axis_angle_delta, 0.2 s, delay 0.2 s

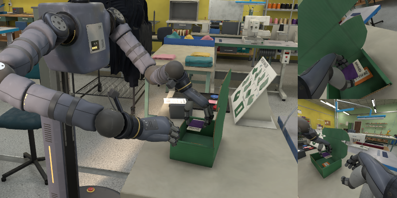R 519 -300 182, -2 66 -75, 86 40 32, 34, tips 15 22 124, 21 71 125, 4 72 125, -12 72 122, -27 74 109. L 571 -34 125, 0 0 -100, -100 -1 0, 48, tips 16 -16 124, 21 -78 125, 4 -79 125, -12 -79 121, -27 -75 109. Base. Camera 769 -1063 591, -34 88 -34, 93 37 2

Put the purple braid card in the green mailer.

right position: 0.0 0.0 0.0; gripper: 3.4; thumb: 0.0 0.0 0.0; index: 0.0 0.0 0.0; middle: 0.0 -0.1 0.0; ring: 0.0 0.1 0.0; little: 0.0 0.0 0.0
left position: 0.2 -0.8 -7.8; rotation: -0.53 -0.37 -0.76 0.6; gripper: 3.3; thumb: 0.0 -2.0 -0.4; index: 0.0 1.2 -0.2; middle: 0.0 0.7 -0.2; ring: 0.0 0.2 0.0; little: 0.0 -0.1 0.0
base: 0.0 0.0 0.0
